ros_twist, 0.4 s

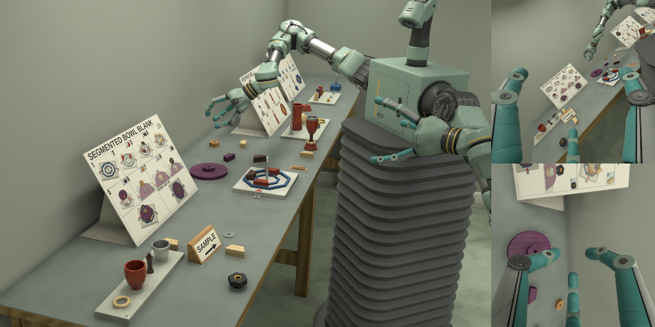R 550 -409 224, 73 -27 -63, 18 -81 56, 45, tips 0 -31 147, 26 15 147, -26 15 147. L 346 334 395, 40 -91 -7, -92 -39 -5, 142, tips 0 82 147, 71 -41 147, -71 -41 147. Base. Camera 1086 1339 778, -33 -87 -37, -94 35 1

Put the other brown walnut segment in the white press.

right_twist: {linear: {x: 0.001, y: 0.001, z: 0.000}, angular: {x: 0.00, y: 0.00, z: 0.00}}
right_gripper: {position: 0.045}
right_thumb: {thumb_x: 0.000, thumb_y: 0.000, thumb_z: 0.000}
right_index: {index_x: 0.000, index_y: 0.000, index_z: 0.000}
right_middle: {middle_x: 0.000, middle_y: 0.000, middle_z: 0.000}
left_twist: {linear: {x: 0.000, y: 0.001, z: -0.001}, angular: {x: 0.00, y: 0.00, z: 0.00}}
left_gripper: {position: 0.142}
left_thumb: {thumb_x: 0.000, thumb_y: 0.000, thumb_z: 0.000}
left_index: {index_x: 0.000, index_y: 0.000, index_z: 0.000}
left_middle: {middle_x: 0.000, middle_y: 0.000, middle_z: 0.000}
cmd_vel: {linear: {x: 0.087, y: 0.137}, angular: {z: -0.593}}
